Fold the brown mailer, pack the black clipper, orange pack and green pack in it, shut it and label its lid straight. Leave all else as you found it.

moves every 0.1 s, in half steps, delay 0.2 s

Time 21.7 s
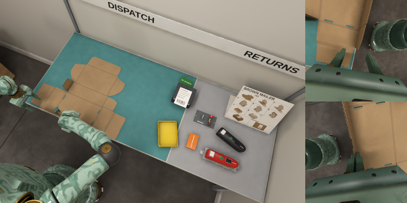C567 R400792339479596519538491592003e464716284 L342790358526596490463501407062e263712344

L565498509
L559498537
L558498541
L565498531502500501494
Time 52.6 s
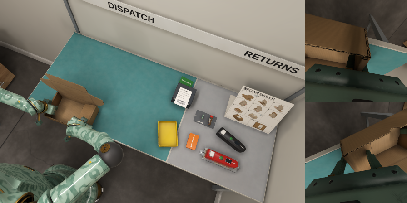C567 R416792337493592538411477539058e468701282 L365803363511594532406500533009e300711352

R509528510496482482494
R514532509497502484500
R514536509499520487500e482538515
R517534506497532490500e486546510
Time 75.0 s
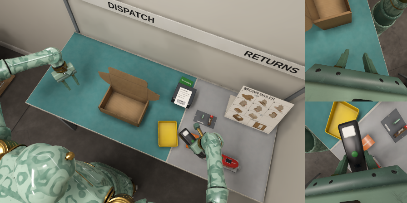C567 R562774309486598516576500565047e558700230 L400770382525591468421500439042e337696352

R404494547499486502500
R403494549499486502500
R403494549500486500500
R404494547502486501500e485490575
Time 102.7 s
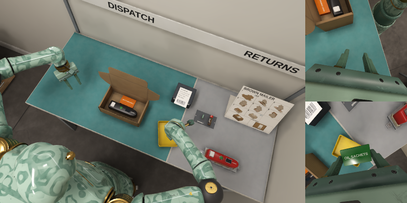C567 R539775322516598514567499426083e557695250 L402770383524591468420500440042e340696354

R401498555502482501500e464496585
R406500563500482500500
R410502569499482502500
R412504572501482503500
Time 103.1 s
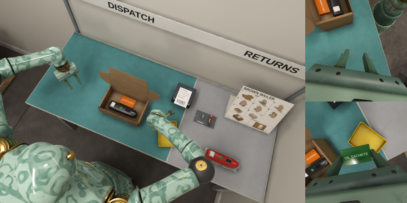C567 R518775333514598516576500435083e551693268 L402770383524591468420500440042e339696354

R413504572502484501500
R413504572502484501500
R415506575502482501500
R415506575502482501500
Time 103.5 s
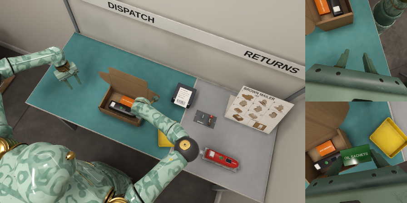C567 R499776348512598517583499444083e538695286 L402770383524591468420500440042e339696354

R415506575502482501500
R415504575502484501500
R421504569502484501500
R450502543
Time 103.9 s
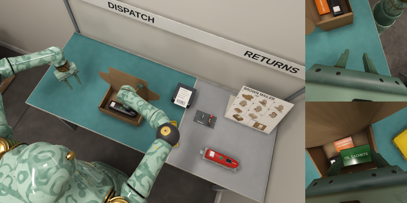C567 R481777364509598518590500456083e522699300 L402770383524591468420500440042e339696354

R485500518503496499500
R504498501
hold
R504504501 L501496503500498500500
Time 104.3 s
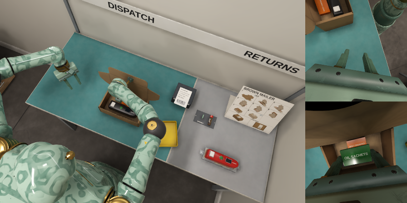C567 R472778372508598519592500461083e509703307 L402770383524591468420500440042e339696354

R505536510 L509478521495488496500
R508568518 L521458540491476490500e514510507
R508582518 L531450550490470488500e520510510
R507576515 L533452549490470488500e521512508
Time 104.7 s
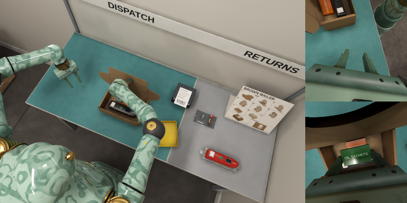C567 R472783373508598519592500461083e509705307 L404767386528590467424500435042e340696355

R505562508 L542456543492470488500e524518509
R501548503 L550464533492470488500e524526509
R500528500 L559472524492470488500e521526506
R501510498502500501514 L568476517492470486500e524528509
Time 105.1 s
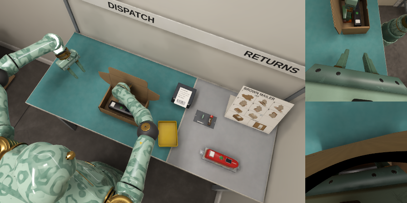C567 R474798376508598519592500461083e503717307 L412757396543585469440501420042e345699357

L574480513493470485500e521530506
R501498498500500500500 L571482511492472486500e520522503
R498498499 L545490506495482492500
R499492497 L518496503
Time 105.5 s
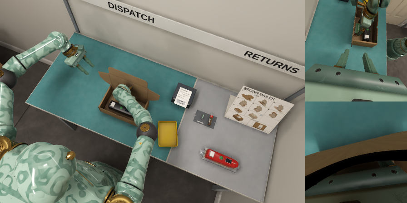C567 R474800376508598519592500461097e502719307 L426752400556578474458500409042e350704358

R495462485
R487430472e537440499 L499498497503500499500
R485412465
R490414464500498500494
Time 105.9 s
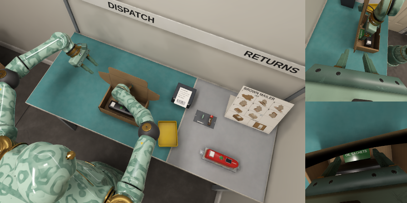C567 R473795374508598519592500461097e504717307 L430752401560577476463499407042e352706358

R511436466504486501500
R533460468508472501494
R548474469510466502500
R548476469510464502494
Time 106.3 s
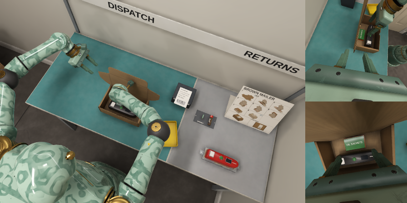C567 R473780367506597523594501467085e513704305 L430751401560576476463500407042e351706358

R546474468510464502500
R546474468511466500494
R548476469511466500500
R547476471512464502494
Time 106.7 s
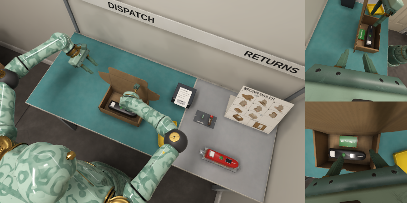C567 R483775361499595531600504493073e530701295 L430751401560577476463500407042e351706358

R545476470512464502500
R544476467510466502494
R544476467511466500500
R545476470513466500494
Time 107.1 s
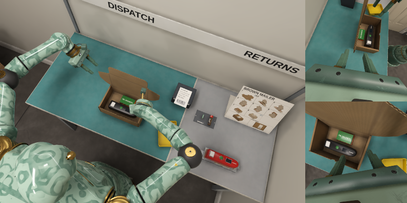C567 R493770354489592537598504520061e543702281 L430751401560577476463500407042e351706358

R545476476512464502500
R543476482509464503494
R541476492509464503500
R538476501509464503496e510500472
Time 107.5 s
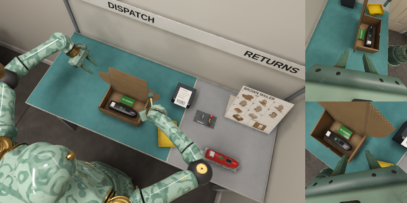C567 R503765349478589541590502544049e551702267 L430751401560577476463500407042e351706358

R538476514509466505500
R535476526511466506500
R532478533510464508500
R532478542508464507500
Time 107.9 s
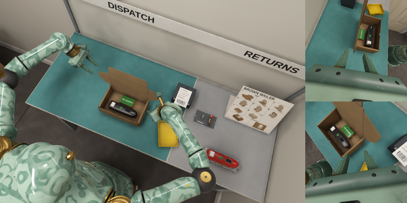C567 R511760350464585539576502565045e554703261 L430751401560577477463500407042e351706358

R530478545508464507500
R530476545508464507500
R530476545508466507500
R529478543508468507500
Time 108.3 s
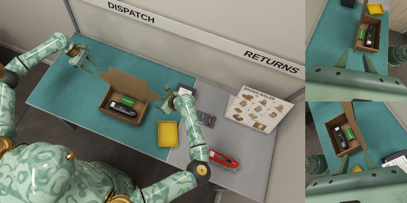C567 R517755359450580532556502583045e551706267 L430751401560577477463500407042e351706358

R518486526505480504500
hold
hold
hold
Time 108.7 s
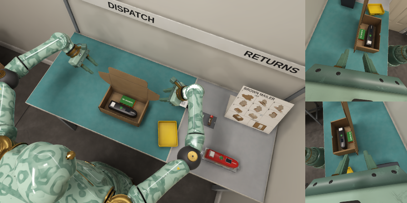C567 R522752366441577525539500592045e543708280 L430752401560577477463500407042e351706358

R500500500500500500500
hold
R490508503500500500487 L508508496500500500490
R478526507e492528505 L521526491
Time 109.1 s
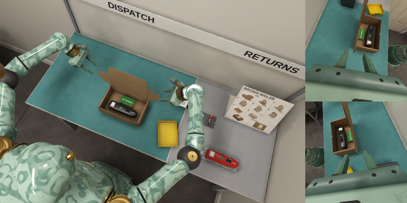C567 R522752366441577525539500592045e543708280 L430751401560577477463500407042e351706358

R468540512500500500489 L531540486500500500479
R465546515 L535546485
R472534511 L528534489
R486516503 L514516492
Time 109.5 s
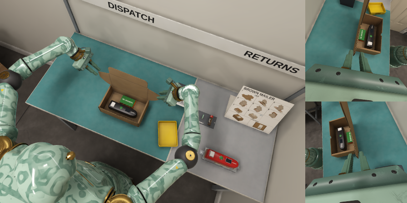C567 R517758368441577525539500592021e541712282 L435757399560577476463500407020e353708359

hold
hold
R500500500500500500480 L498498499500500500480
hold
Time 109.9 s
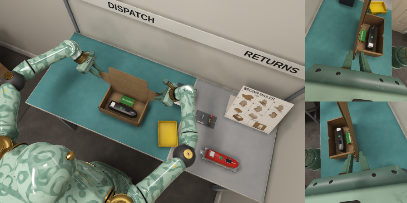C567 R515761369441577525539500592021e540715283 L438761398560577476463500407020e356711359

hold
hold
hold
hold
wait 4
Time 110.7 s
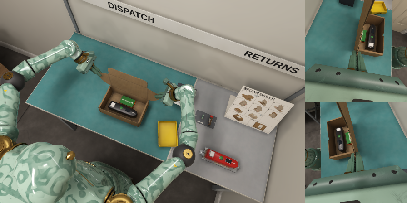C567 R515761369441577525538500592003e539715283 L437761398560577476463500407002e356711359

R496498492503518499500 L499498491503484499500
R492498486503534499500 L497498484503468497500
R488500481504540500500 L496498477503462497500
R487500482504540500500 L497498480503460497500
R487500484504540501500 L499498480503460497500
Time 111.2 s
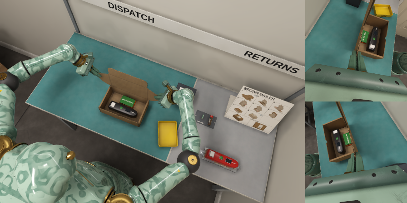C567 R514761367446577535552499585003e544715277 L437761396563577487478502403002e350710357

R485500484504538501500 L499498480503462497500e464474489
R483500483504538501500 L499498478504462495500
R483500483504538500500 L501500479504462495500
R482502485506538500500 L502500477504462495500
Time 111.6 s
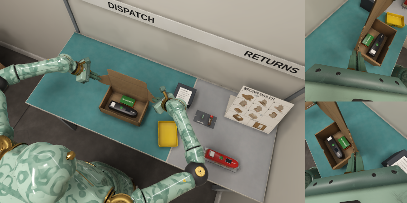C567 R511762364459575552575496566003e550714266 L436761392565575507507504400002e339706354

R480504484506538500500 L502500477507462494500
R480506484506536500500 L505502476507462492500
R480508486508536501500 L506504477505462491500
R479508488510536502500 L508504479506464489500
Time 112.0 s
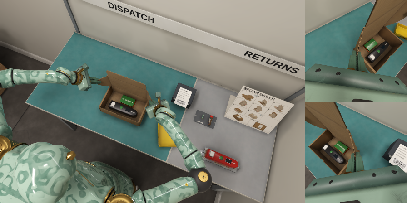C567 R508762361476572566591492541003e553712261 L436762387563572529535507407002e335704353

R479510488510536502500 L508506479508464490500
R479510488512534502500 L508506479509464488500
R479510488512534502500e482542515 L508506479509464488500
R480512490514534503500e478544520 L510508480509464486500
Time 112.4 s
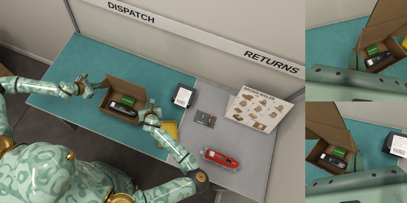C567 R504763358495566575599491514003e552718260 L437763382556566550560509421002e336711352

R479514492516534504500 L510508480509466486500
R479514492516534504500 L509510482510466485500
R479514492518534504500 L509510482511466483500
R481516493518534504500 L511512483511466483500e548562490
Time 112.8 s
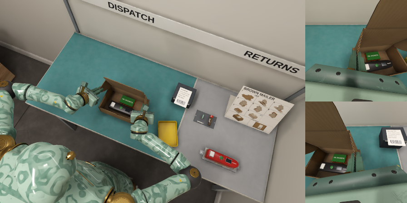C567 R500765356515556582599493487003e547728264 L439765378546557568580507440002e342722353

R482518491520532503500 L509512482513468481500e549564484
R483522489523528502500 L508516479518472481500e543566475
R484526486526524499500 L504520478522476480500
R489530483531516492500 L499524478528486481500
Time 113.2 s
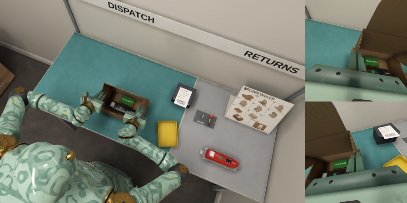C567 R496767354533544583593500463003e538742267 L441768374534545583592500462002e352735350

R492536482533508487500e475534487 L494530481534494483500
R494540483536504483500e481528487 L492532482537498486500
R495538483532502484500e478528490 L494530483535500487500
R498526489519502490500 L496518488522500491500
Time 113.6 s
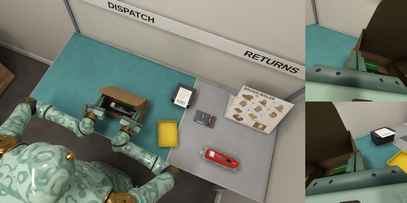C567 R493773351542521588589506456003e531752265 L440774370531521593595494470002e357747344

hold
L501498498
hold
R500498500500500500500
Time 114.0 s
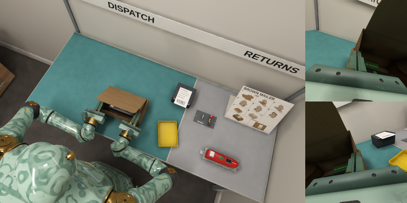C567 R492777350543507590590508457003e528755263 L440777369531508595595494469002e358752340

hold
L501498498
hold
R500500500501500498518
hold
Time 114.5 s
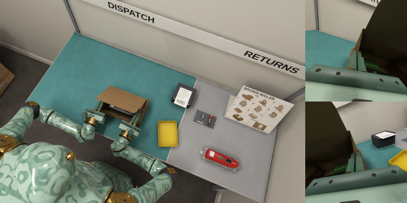C567 R492776350543507590590508457003e528755263 L440777369531508595595494470002e358752340

hold
R501500498
hold
R494500476492500493500
R486498450485496488500
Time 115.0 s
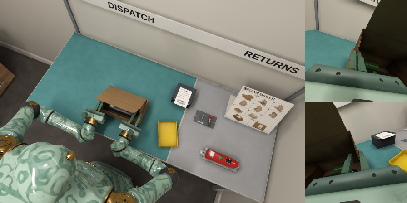C567 R492776350543506590590508457021e528755263 L440777369531508595595494470002e358752340

R493494450481492482500
R506492472476488478500e533472493
R515490488475488476500e537460505
R516490491475486476500
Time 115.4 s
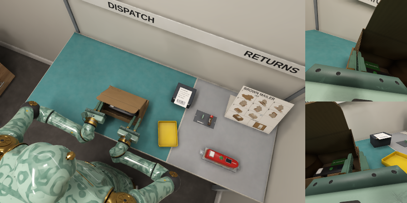C567 R491776342540512591592494460021e531755259 L440777368531508595595494469002e358752340

R516490491473486475500
R517490489473486475500
R517492489475488476500
R519492490475488476500e527458502
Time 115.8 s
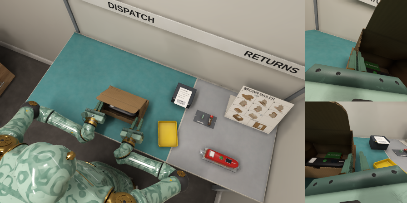C567 R494774340534523591592471473021e538747260 L440777369531508595595494469002e358752340

R518490492475486476500e526456503
R517490489473486475500e525456503
R515488488472486477500
R514486490472486479500
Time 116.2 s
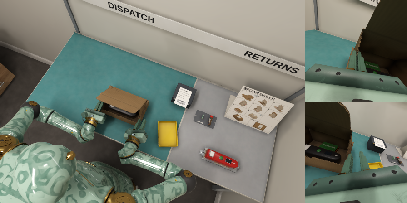C567 R498772338531534589586451489021e544738260 L440777369531508595595494469002e358752340

R513482494470486483500
R510476495470484484497
R506468500467484492500
R503462503467486498500
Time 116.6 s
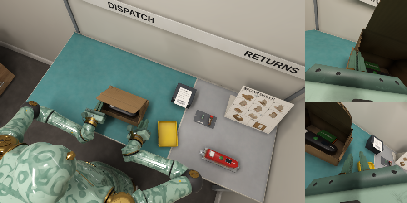C567 R501769336528549583578438510021e549729260 L440777369531508595595494469002e358752340

R498458506465486502500e511428517
R495456507464486504497
R493454506464486506500
R493454506463486508500
